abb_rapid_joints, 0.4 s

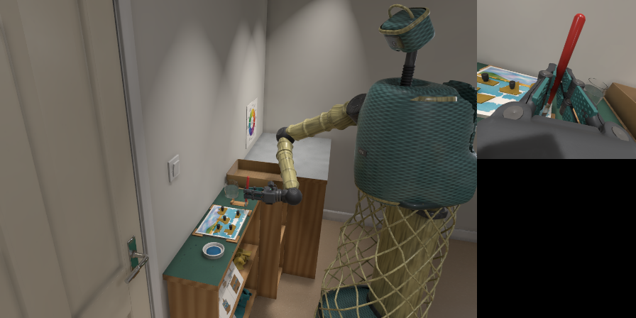R joints 42 54 88 125 -39 106 108, 613 -299 125, 87 -49 -6, -50 -87 -1, 12. Torso joints 795. Camera 1033 1161 944, -23 -89 -38, -97 24 1
MoveAbsJ [41.8,54.5,88.5,124.7,-39.3,105.5,107.9], vmax, fine, tool0;
g_MoveTo 12.4;
Set_torso [794.8];

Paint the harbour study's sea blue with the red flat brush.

MoveAbsJ [44.0,57.3,90.6,129.5,-36.2,105.6,103.7], vmax, fine, tool0;
g_MoveTo 0.0;
